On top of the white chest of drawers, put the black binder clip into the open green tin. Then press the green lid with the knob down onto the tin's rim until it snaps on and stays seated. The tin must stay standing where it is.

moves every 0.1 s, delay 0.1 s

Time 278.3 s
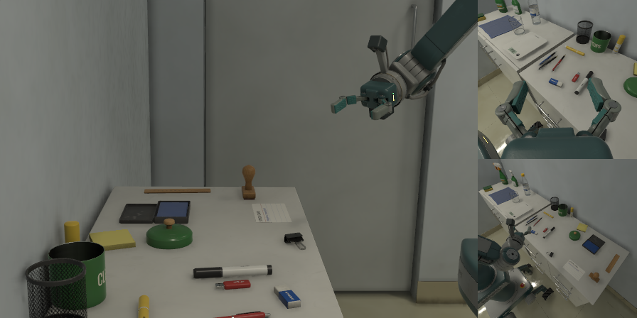C514 R547551531432528432430502571070

R491510508501515490500
R491510509500514490500
R491510510499515490500
R491511509499515490500
R491511508499515490500
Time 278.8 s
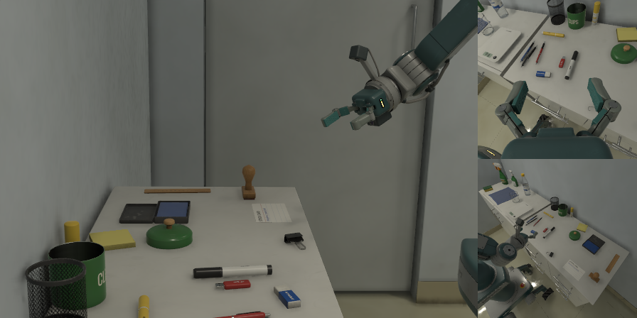C514 R541557535423542452454514587070

R491511508499515490500
R492511508499515491500
R492511508498515491500
R493512508498515491500
R493513508498515491500
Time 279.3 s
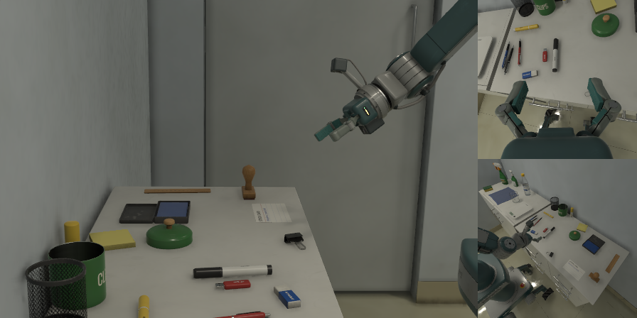C514 R536564540421555473483523596070

R493513507497515491500
R494513507498515491500
R494513507498515491500
R494513506498516492500
R495513506498516492500
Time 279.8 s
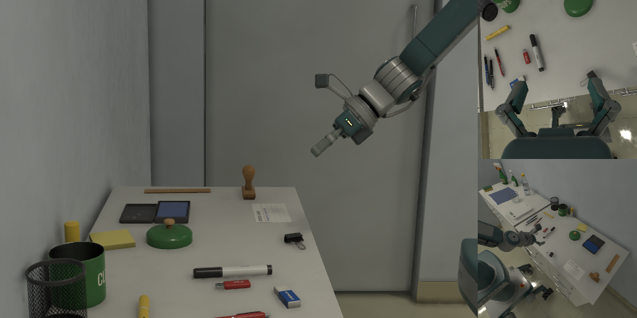C514 R532572543426567493516528595070

R496514506499515492500
R496514505499515492500
R496514505499516492500
R496514505500516492500
R497515505501516492500
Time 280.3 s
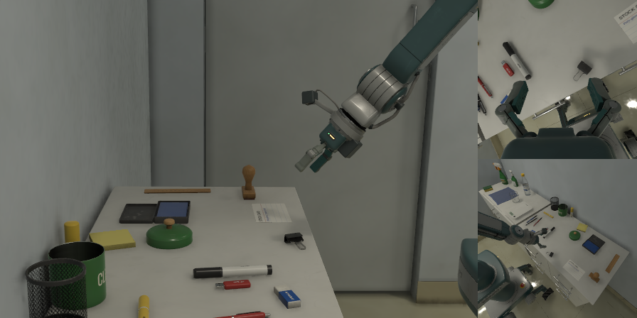C514 R530581546439578512548525584070

R498515504501516493481
R498515504502516494500
R498515504503516494500
R498515504503516494500
R498515503504516495500
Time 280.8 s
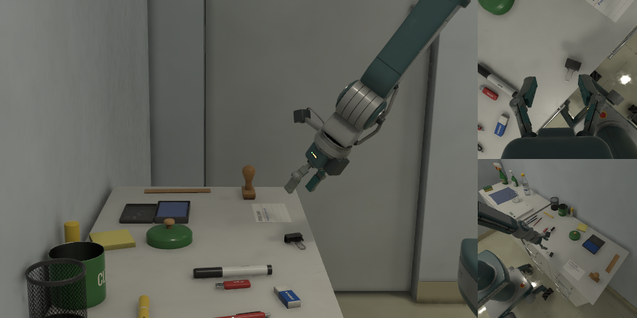C514 R528590548456584532574514566051

R498515504505517495500
R499515504505516495500
R499513503505514496500
R499510503505512497500
R499507503504509498500
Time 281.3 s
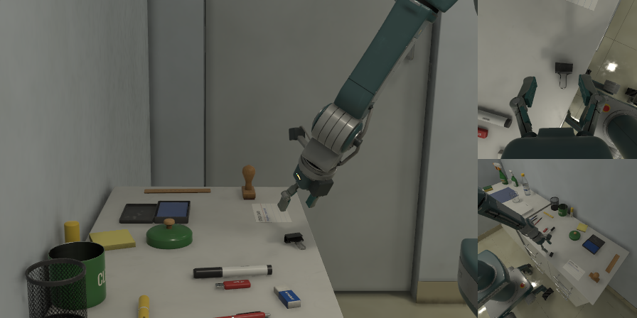C514 R527598550474583550590502543051

R499504501503506499500
hold
R501499501500501500500
R501499501
hold
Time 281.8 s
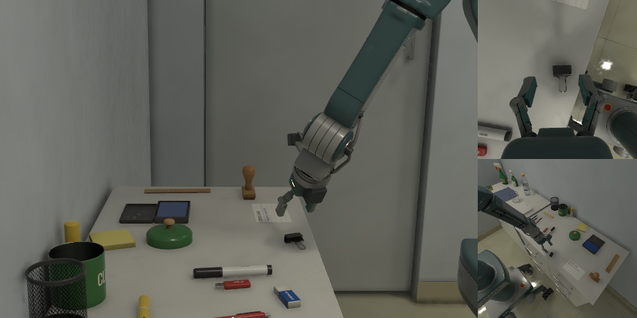C514 R527600550478582553593500538051

hold
hold
R501498501
R502497501
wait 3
R501507506
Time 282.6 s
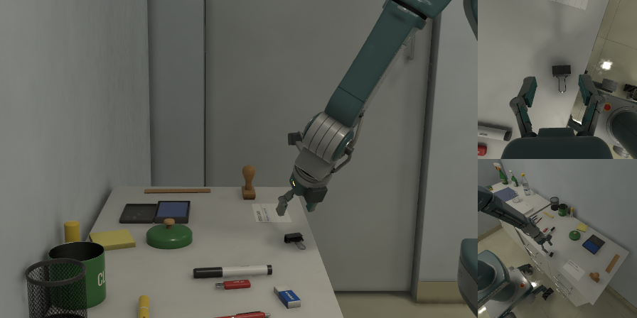C514 R527600550478582553593500538051

R502516510500499500500
R502523510
R502526507
R501522504
R501514501
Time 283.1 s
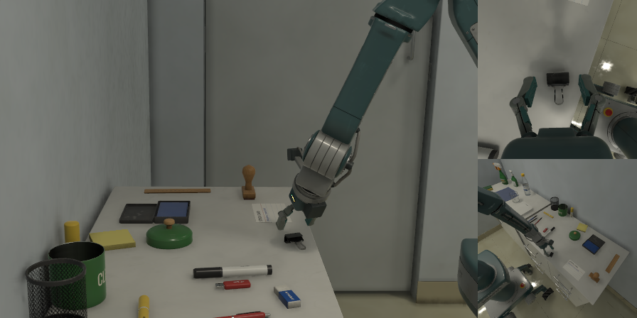C514 R527611554478582553592500538051

R501506500
hold
hold
R501498500500500500472
hold
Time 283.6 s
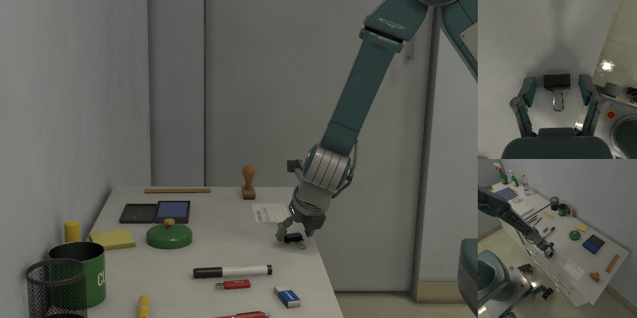C514 R527614554478582553592500538051

hold
hold
hold
hold
R501497501
R500488500
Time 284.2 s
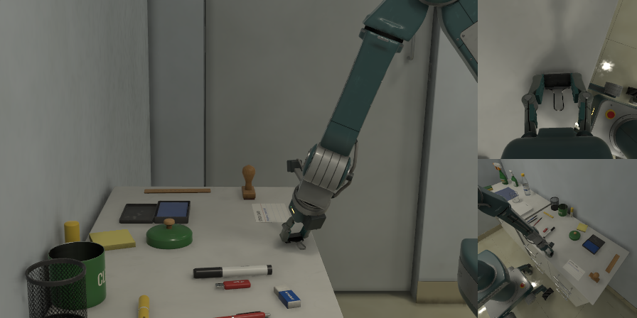C514 R527614554478582553592500538031

R496479498500499500500
R483477489502495500500
R469478481504492500500
R463479476504491499500
R461479475503490499500
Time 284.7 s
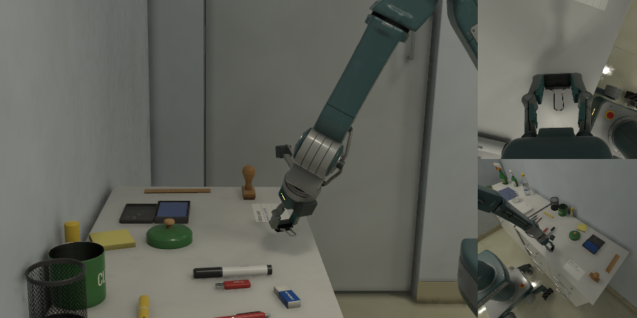C514 R517604548474580554589498546031

R460480474503491500500
R460481474502492500500
R459483474502492499500
R459486474501492499500
R458488473501493499500
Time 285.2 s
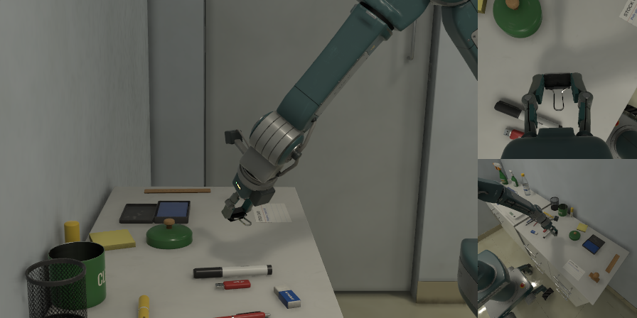C514 R495594532467578553580494560031

R457490473500493499500
R457492473499493498500
R457494472499493498500
R458495473499493499500
R458496473498493499500
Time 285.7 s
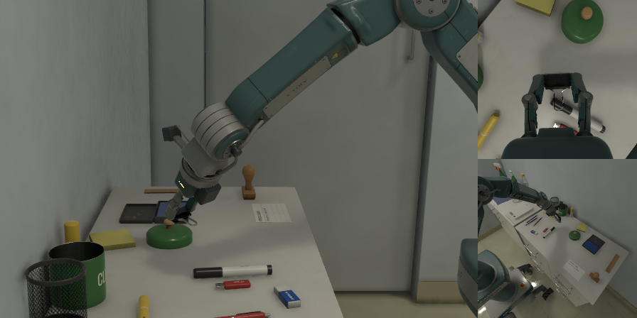C514 R471590516463580548571491570031

R457497473497493499500
R458498473496492500500
R459499473496492501500
R461500475496492501500
R467500480497493502500
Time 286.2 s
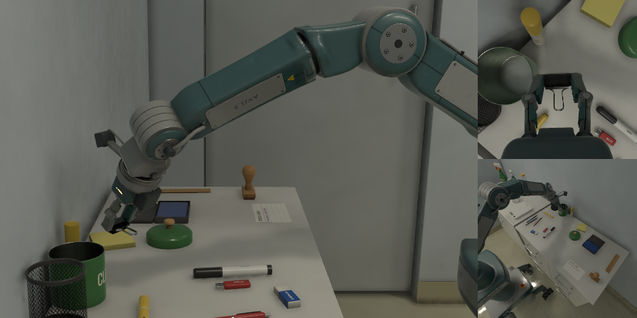C514 R448589499459583537560494580031

R473499484497494503500
R481499489497495503500
R489499493498497502500
R495498498
hold
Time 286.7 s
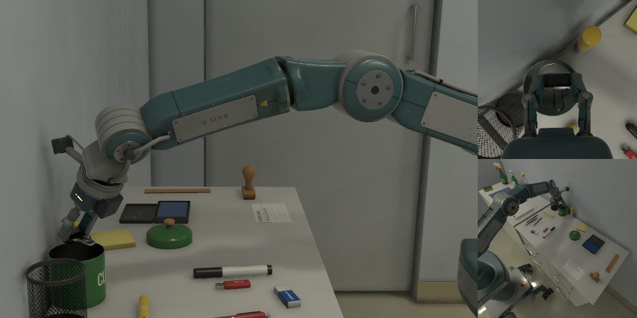C514 R436590492453583530553500585031

R501498501
hold
R502500500
R501506498
R500514496
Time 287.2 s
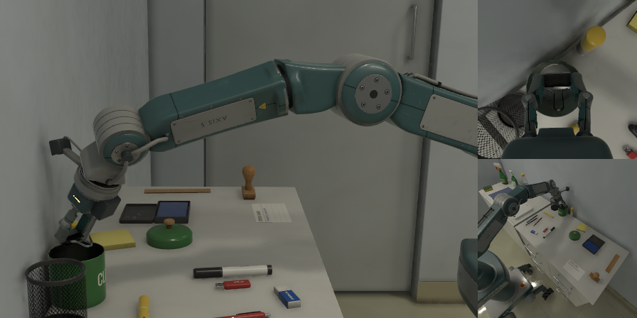C514 R436591491453583530553500585031

R501522497
R501525500
R501523501
R501520501
R501514501
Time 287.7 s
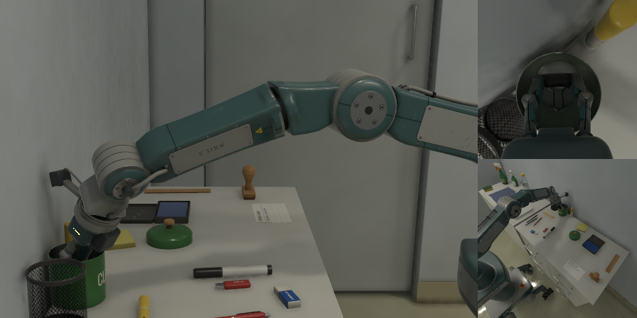C514 R436604490453583530553500585031

R502511501500500500510
R502504501500500500508
R501500501
hold
hold
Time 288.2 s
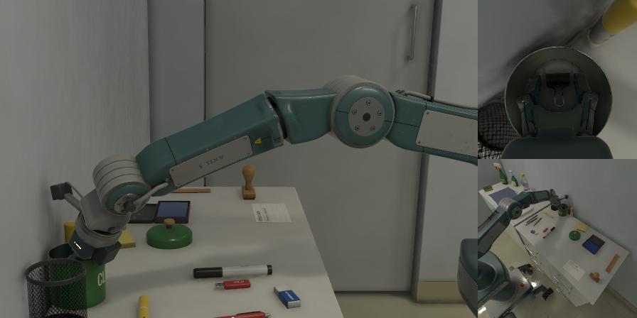C514 R436608490453583530553500585039

hold
R501487501
R501474501
R501460502500500501500
R504456507501500501500
R511462520502501502500
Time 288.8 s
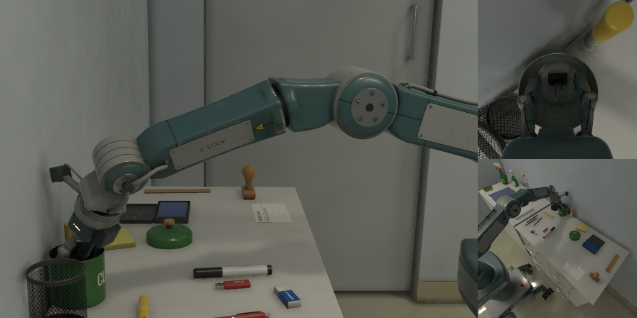C514 R436595490452583530553500585039

R518475533504502503500
R523487542504502502500
R526495547504502501505
R527501548503502501500
R526504546502502502500
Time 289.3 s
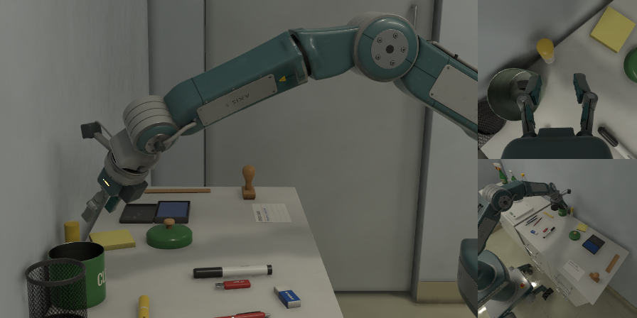C514 R447587511450578537556496583042

R526506547501502502500
R526508547501502501500
R526510547500502501500
R526511545499502501500
R524511541498501501500
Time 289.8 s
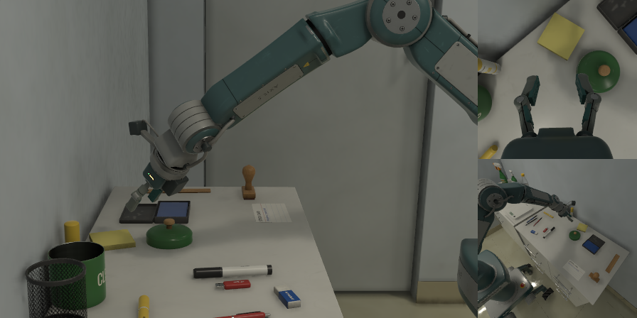C514 R460592537449576540559497581044

R520511535498501501500
R515507527499502501500
R510504518499501501500
R506501508
hold
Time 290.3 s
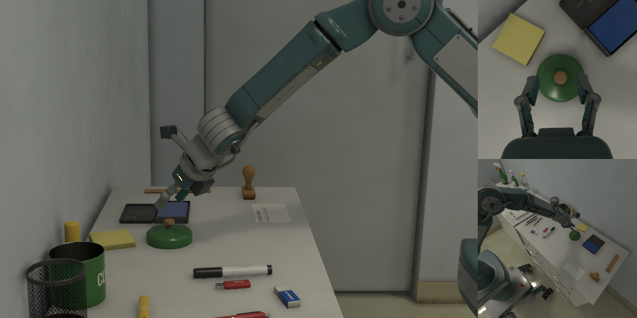C514 R468597552448576539560500580044

R501499500
hold
R500500500
R499505501
R498511501
R498515502500501500500
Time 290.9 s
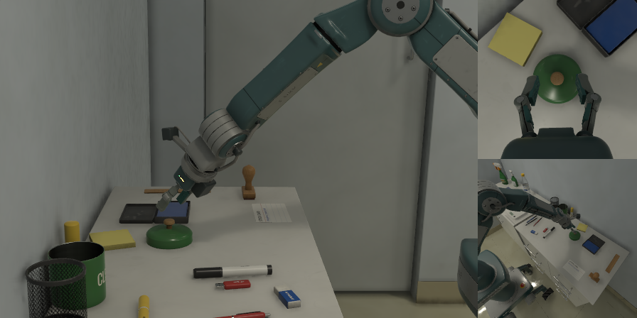C514 R467599553449576539560500580044

R498516502
R498514502
R498509501
R500504500
hold
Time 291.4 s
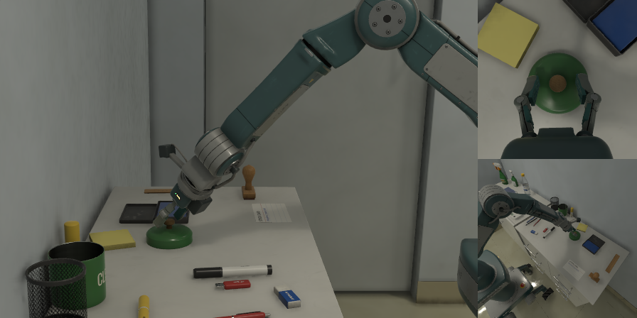C514 R466607553449576539561500579044

hold
R501498501500500500466
hold
hold
hold
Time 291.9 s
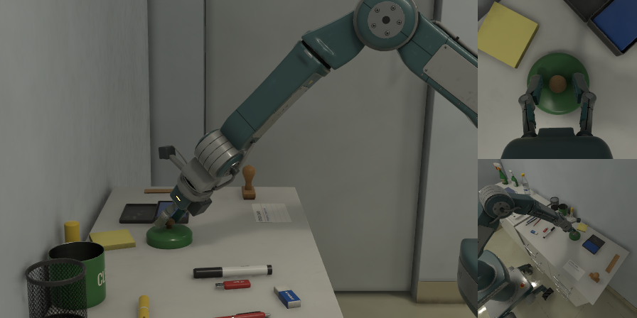C514 R466607553449576540561500579021

R501499500
hold
R500493499
R500482498
R496472489500498500500
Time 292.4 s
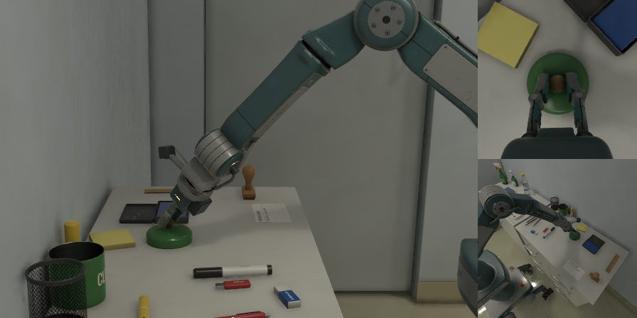C514 R466605553449576539561500579019

R490468475500494500500
R485467464500491500500
R482467459500491500500
R482472457500491500500
R481478454500490500500
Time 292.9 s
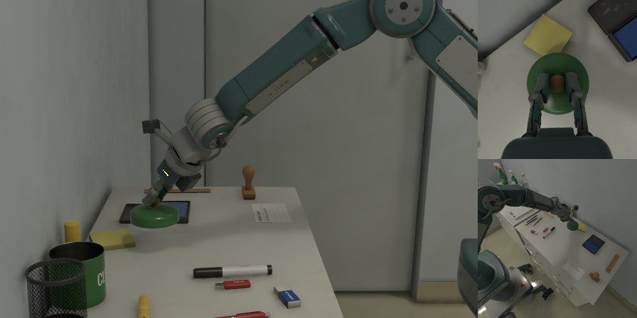C514 R459589536445576533550500586019

R480484452500490500500
R479490451499491500500
R480495452499491500500
R483498457500492501500
R486499465500493501500
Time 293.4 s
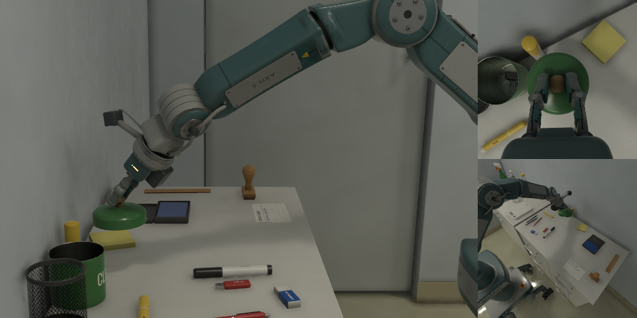C514 R448583509440577522534500594019

R491499477500495500500
R495499487
hold
hold
hold
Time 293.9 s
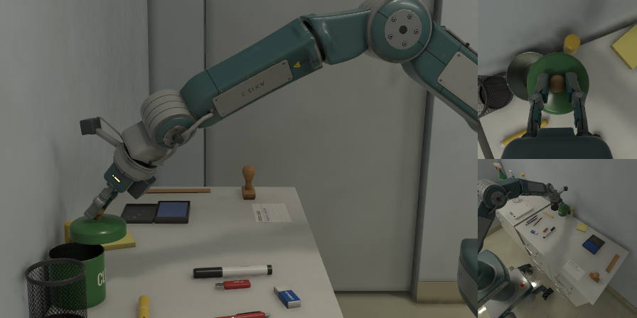C514 R445584499439577519529499596019

hold
hold
R501498502
hold
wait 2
R498498496497500502500
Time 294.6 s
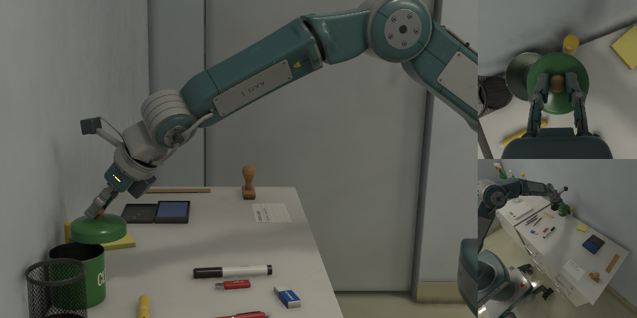C514 R445584500439577519529500596019

R495499491495500504500
R493501488494499504500
R491501487493499504500
R492502488494500504500
R495502490
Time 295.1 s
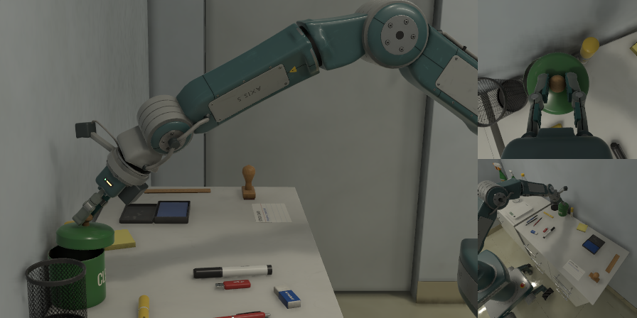C514 R440585493434574510528512595019

R497502493499500501500
R497501496499500501500
R498500497
R499500498501500499500
R500501499503500498500
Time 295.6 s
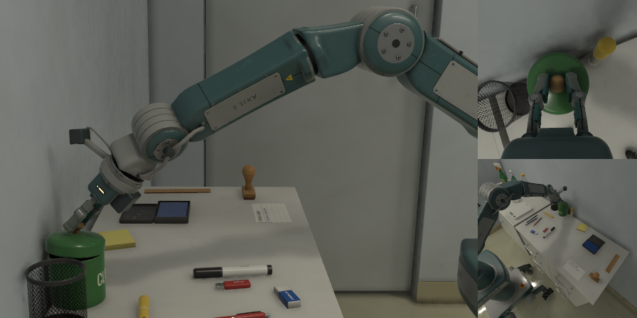C514 R439586490433574510528512595019

R500502499505500497500
R499502498507500496500
R499502498508500495500
hold
hold
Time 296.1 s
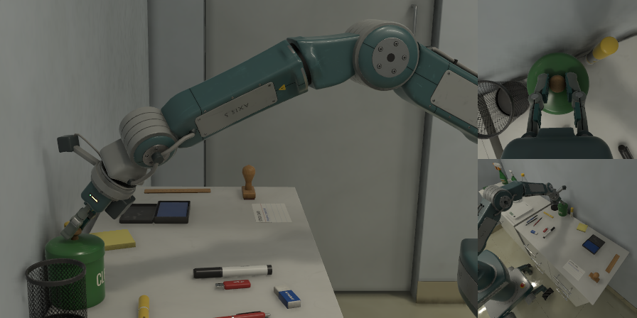C514 R438588489438577518528500596019

R501498501500500500500
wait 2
R501500501
R501503501
R501504501
R501504501
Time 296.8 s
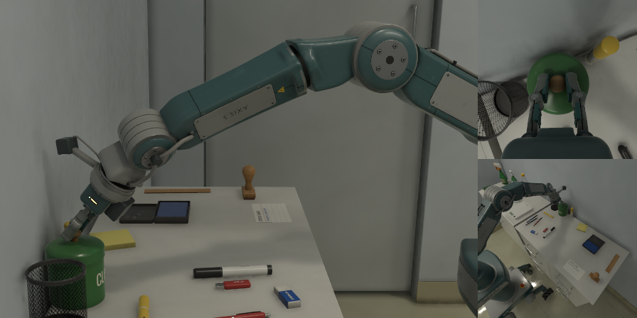C514 R438590489439577518528500596019

R501504501
R501506501
R501507501
R501510501
R501512501
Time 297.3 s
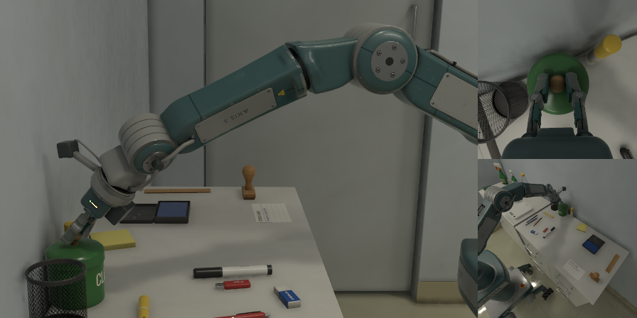C514 R438590489438576518528500596019

R501515501
R501517501
R502516501
R502519501
R502521501
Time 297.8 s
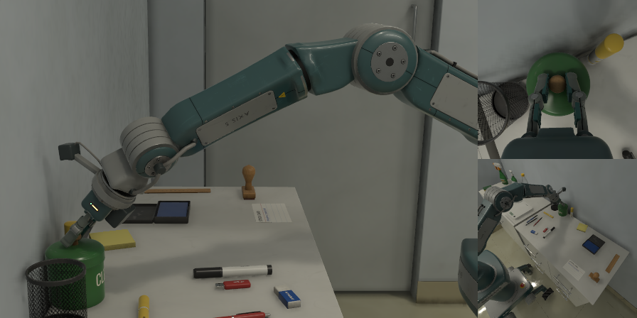C514 R438591489437575518528501596019

R502524501
R502526501
R500500500500500499500
R500500500500500498500
R500500501
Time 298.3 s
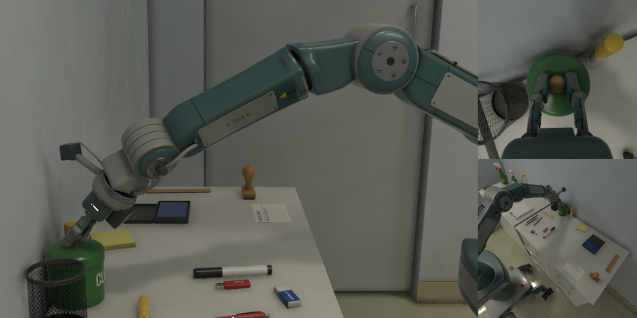C514 R438591489436575518528501596019

hold
hold
hold
R501498501
hold
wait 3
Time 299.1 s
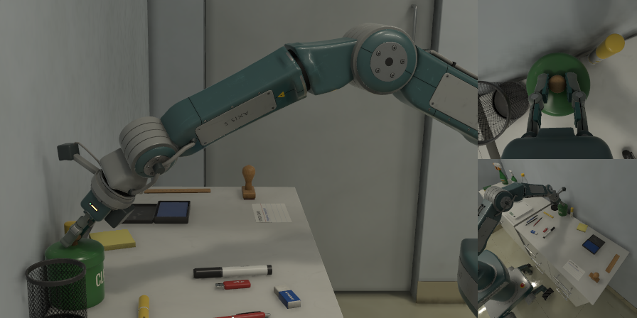C514 R438591488437576518528501596019

hold
hold
hold
R501498501500500500512
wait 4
R503491500500500499500
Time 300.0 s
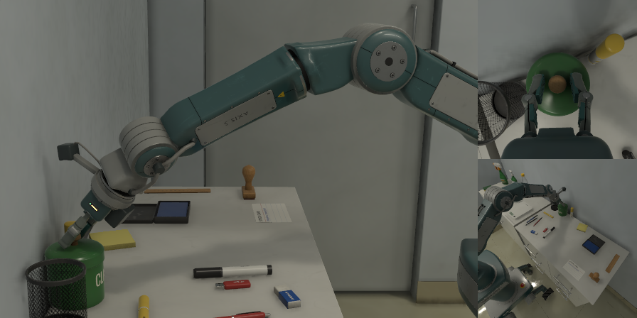C514 R438591489437576518528501596031

R506482500500500498500
R512470498
R518463495500500500539
R523464493
R525471494
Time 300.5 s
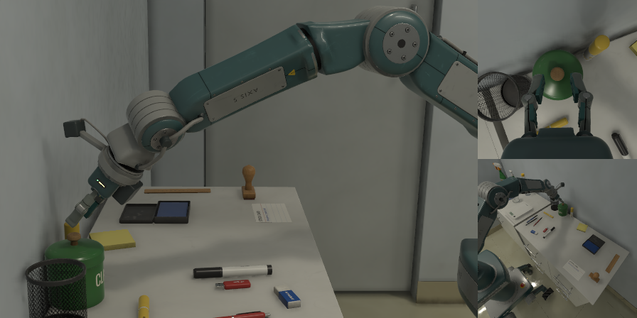C514 R444578487438576518528500596039

R521479495
R515485496
R508492498
R503496500
hold
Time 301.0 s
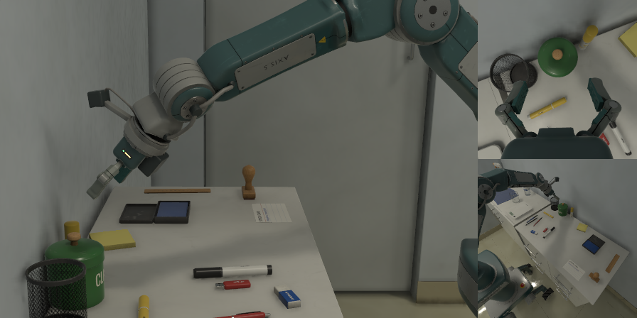C514 R452570484438577518528500596070

hold
hold
hold
hold
hold
